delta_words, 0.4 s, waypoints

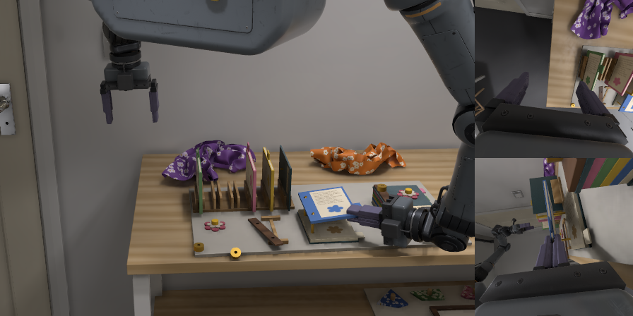R 256 660 1317, -84 10 54, 12 99 1, 6. L -235 505 1491, 5 100 5, 100 -5 -1, 94. Base. Camera 731, 0 38 93, 100 -1 0

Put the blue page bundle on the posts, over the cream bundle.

R right 1 down 2 near 2 tipright 1 close 6 L right 0 B500500500
